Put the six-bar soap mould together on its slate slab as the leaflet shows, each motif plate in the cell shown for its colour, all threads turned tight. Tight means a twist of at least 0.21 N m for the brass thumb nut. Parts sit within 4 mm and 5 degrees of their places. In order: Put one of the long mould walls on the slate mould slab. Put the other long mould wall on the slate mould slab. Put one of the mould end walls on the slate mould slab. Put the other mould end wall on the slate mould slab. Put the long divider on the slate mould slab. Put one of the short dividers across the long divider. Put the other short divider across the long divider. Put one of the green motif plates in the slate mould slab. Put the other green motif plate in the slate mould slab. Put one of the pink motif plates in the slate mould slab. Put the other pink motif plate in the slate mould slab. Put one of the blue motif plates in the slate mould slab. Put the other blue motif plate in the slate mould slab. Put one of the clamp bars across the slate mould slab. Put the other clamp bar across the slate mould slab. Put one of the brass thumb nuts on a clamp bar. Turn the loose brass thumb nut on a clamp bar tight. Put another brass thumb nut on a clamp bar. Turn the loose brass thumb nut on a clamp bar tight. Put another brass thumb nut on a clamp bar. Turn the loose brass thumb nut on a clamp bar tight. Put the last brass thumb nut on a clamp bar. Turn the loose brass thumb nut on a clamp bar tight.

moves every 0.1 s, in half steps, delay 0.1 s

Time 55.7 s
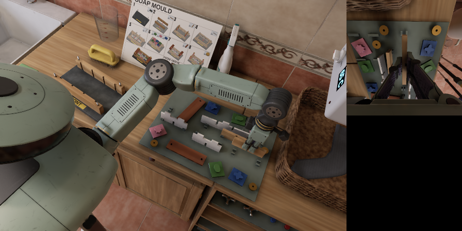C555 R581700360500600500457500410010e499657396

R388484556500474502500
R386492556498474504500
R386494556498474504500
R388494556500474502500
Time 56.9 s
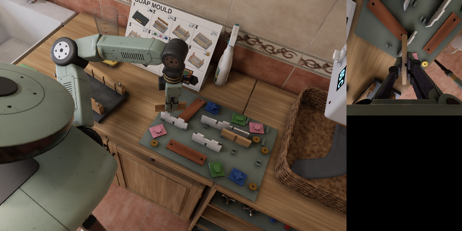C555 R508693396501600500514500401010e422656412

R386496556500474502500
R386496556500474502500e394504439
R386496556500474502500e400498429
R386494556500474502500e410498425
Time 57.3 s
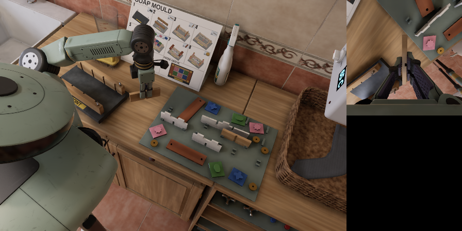C555 R483692408501600500533500406010e398660402

R388496558500474502500e423490420
R388498556500474502500e436498430
R386498556500474502500e444496430
R386500558502474500500e454490429
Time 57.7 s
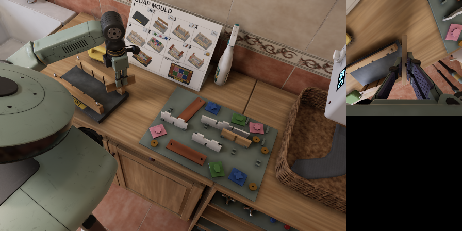C555 R459691420500600499551499414010e381660387

R388500556502474502500e464498443
R388500556500474502500e471510459
R388502558500474500500
R388500558502474502500
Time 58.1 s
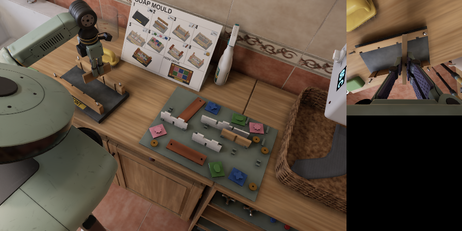C555 R434691432500600499567499426010e372660374

R392502554502474502500e493484472
R400512551500476502500e497480476
R415522543502482502500
R451532526502490502500
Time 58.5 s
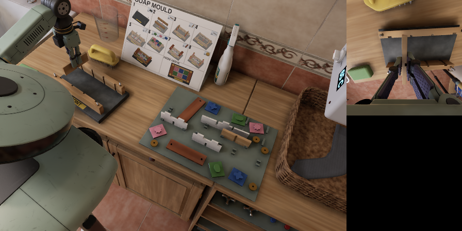C555 R411692444501600499580499440010e370659369

R476536513
R494528504
R500516502
R502508500
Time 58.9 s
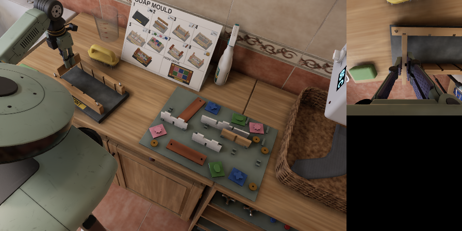C555 R404698448500600500582500443010e368662369

R502504500
hold
hold
R500500500
R500504500
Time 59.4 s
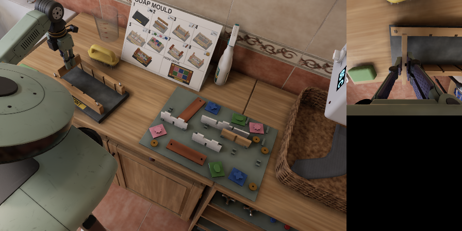C555 R404699448500600500582500443010e368663368

R502510500
R502512502
R502512502
R500510500
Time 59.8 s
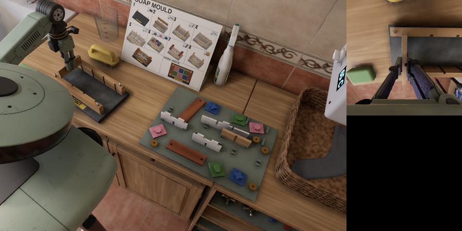C555 R404701448500600500582500443010e368663369

R500512500
R500512500
R500512500
R500510500
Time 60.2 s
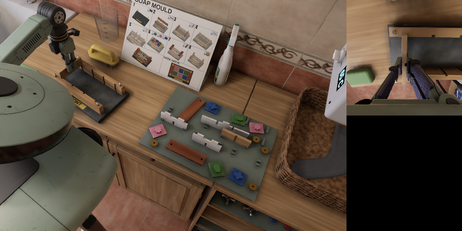C555 R404704448500600500582500443010e367665369

R500510500
R500510500
R500512500
R500512500
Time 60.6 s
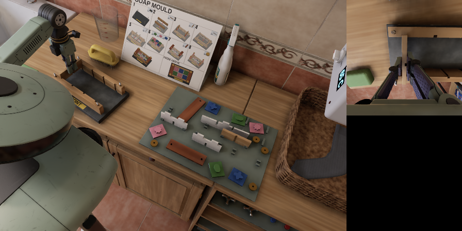C555 R404706448500600500582500443010e367666368

R500512500
R500512500
R500510500
R500510500
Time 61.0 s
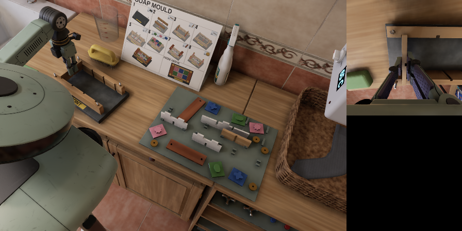C555 R404709448500600500582500443010e366667368

R500512500
R500512498
R500512498
R500510500
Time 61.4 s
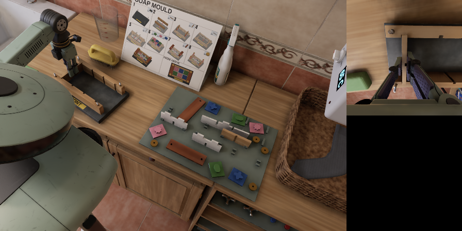C555 R404712448500600500582500443010e366668368

R500510500
R502506500
hold
R500500500
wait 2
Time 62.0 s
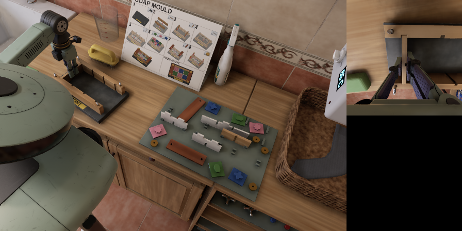C555 R404713448500600500582500443010e365669368

hold
hold
hold
R502500500500500500514
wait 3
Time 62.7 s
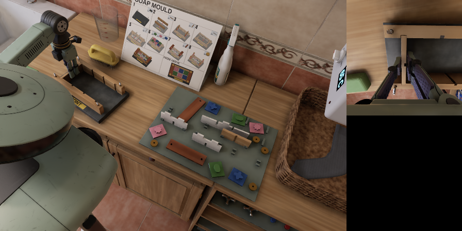C555 R404713448500600500582500443016e365669368

hold
hold
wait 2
R500480500
R504460498500500500491
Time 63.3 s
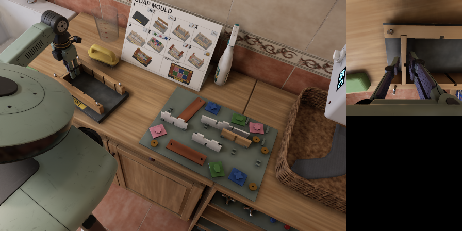C555 R404712448500600500582500443024e365669368

R524444489500504500500
R549444478500510500500
R583458467500518500500
R603478459500524500500
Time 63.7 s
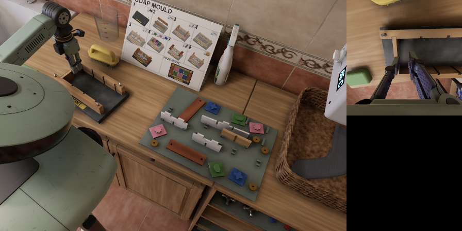C555 R409702445500600500580500440022e368663368

R613486454498528500500
R613488454498526500500
R615488452498526498500
R615490452500528498500
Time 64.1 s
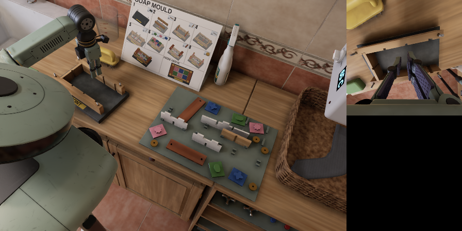C555 R436698435499600500566501425015e372659373

R613492452500528498500
R615496454498528498500e544502563
R615500454498526498500e552512574
R617502454500526498500e562502570
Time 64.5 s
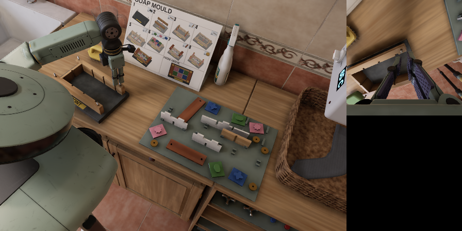C555 R460696424499600500549500413015e380656384

R613504454500526498500
R615504452498528498500
R613506454498528500500
R615506454500528498500e596498561
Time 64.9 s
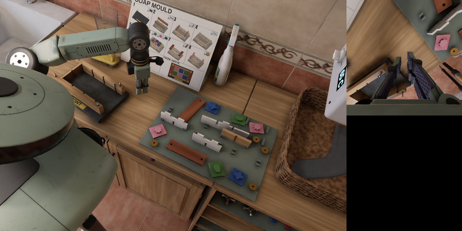C555 R482697415499600500533500405015e396654398

R613506452500526498500e602514563
R615506452500526498500e610508552
R615506454500528498500
R613506454500526498500
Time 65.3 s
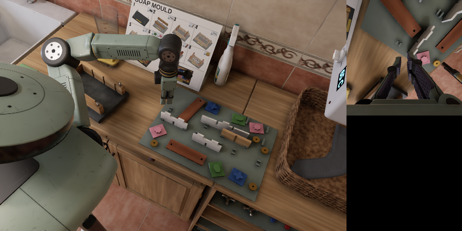C555 R510698404499600500510500401015e419654410

R611506454500526498500e621516526
R613506454500526498500e627530524
R615508454500528498500
R615506454502528498500
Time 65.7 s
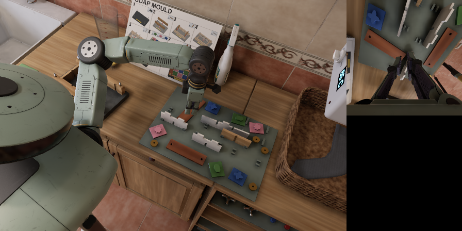C555 R534699393499600499490499400015e445656415

R615506454502526498500
R615506454500526498500
R613506456500528498500
R613506454500528498500
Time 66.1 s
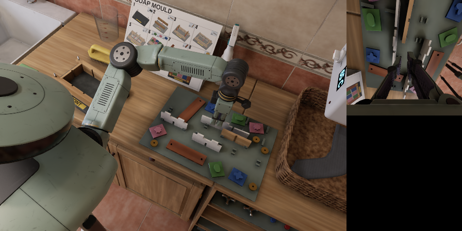C555 R559701383499600500470499405015e472657411

R601508459502524496500
R581512469502518496500
R553520482500512498500
R526526493500504498500
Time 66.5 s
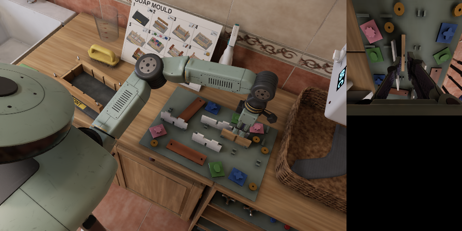C555 R579703374499600500455500411015e493659402

R508520502
R502512502
hold
R500504502
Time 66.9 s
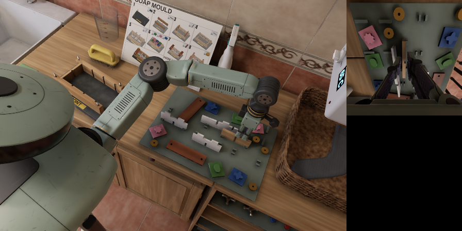C555 R581707374500600500454500411015e496662401

hold
hold
hold
R512504494
R520510489
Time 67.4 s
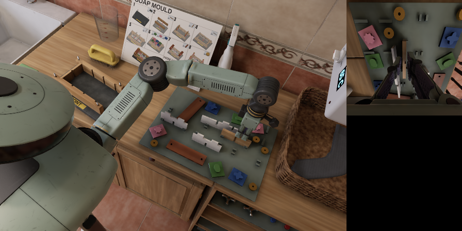C555 R581707374500600500454500411015e496662401

R516522491
R506532498
R500534502
R500530502
